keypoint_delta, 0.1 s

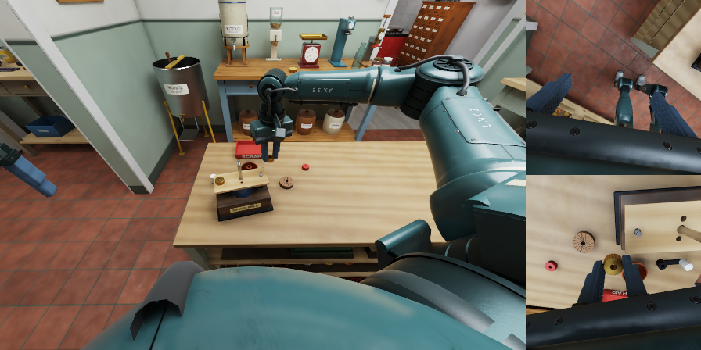R 22 354 429, -1 100 1, -92 0 -40, 26. L -421 228 167, 0 100 0, 92 0 39, 110. Base. Head -23 46. Camera 528, 0 72 70, 100 0 0

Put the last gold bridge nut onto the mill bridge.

R479484473482500508521500492 L500500500 B500500500 E500500
